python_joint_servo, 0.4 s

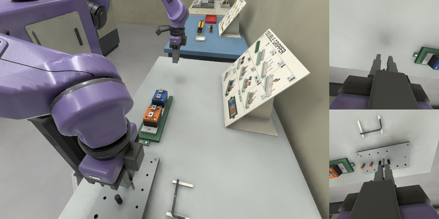R joints 154 41 16 112 -33 -71 48, 463 -300 157, 0 0 -100, 4 -100 0, 8. L joints 160 26 -5 119 -21 -50 25, 428 341 122, 0 0 -100, 0 -100 0, 21. Torso joints 772. Base. Camera 580 -408 471, -20 71 -68, 96 27 0
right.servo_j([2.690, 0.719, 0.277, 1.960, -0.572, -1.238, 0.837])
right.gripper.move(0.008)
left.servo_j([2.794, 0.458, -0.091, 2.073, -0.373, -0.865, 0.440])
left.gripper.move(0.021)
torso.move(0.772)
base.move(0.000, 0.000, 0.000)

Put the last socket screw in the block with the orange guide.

right.servo_j([2.674, 0.533, 0.437, 2.064, -0.493, -1.156, 1.020])
right.gripper.move(0.000)
left.servo_j([2.796, 0.457, -0.091, 2.074, -0.373, -0.865, 0.440])
